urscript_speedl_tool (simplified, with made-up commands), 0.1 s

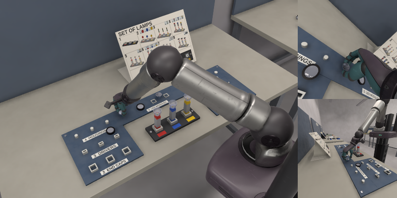R -159 935 866, 0 100 0, -52 0 85, 24, tips 15 27 124, 24 67 126, 6 67 125, -10 40 64, -21 39 58. Camera 962, -2 70 71, 100 3 0

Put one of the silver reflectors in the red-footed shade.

speedl(in_tool([0.000, 0.000, 0.000, 0.00, 0.00, 0.00]), a=5)
rq_move(230)
set_thumb([0.000, 0.000, 0.000])
set_index([0.001, -0.013, 0.002])
set_middle([0.000, -0.013, -0.002])
set_ring([0.000, -0.001, -0.013])
set_little([0.005, 0.001, -0.023])
